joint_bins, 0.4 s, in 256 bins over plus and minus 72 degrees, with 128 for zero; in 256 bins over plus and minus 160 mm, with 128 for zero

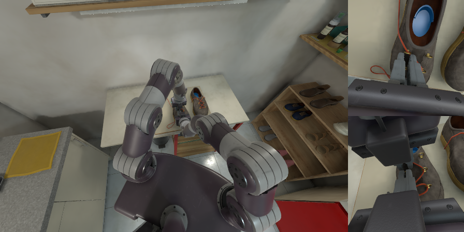R joints -44 34 70 58 14 -44 -4, 481 159 1016, 74 47 -48, 54 -84 -1, 2. L joints -3 44 21 87 -16 20 -129, 519 184 1012, 14 9 -99, 55 -84 1, 11. Torso joints 886. Base. Camera 9 26 1748, 50 18 -84, 34 -94 0

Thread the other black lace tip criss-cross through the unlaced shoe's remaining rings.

128 141 130 117 126 108 130 0 126 125 134 128 109 123 147 30 128 128 128 128
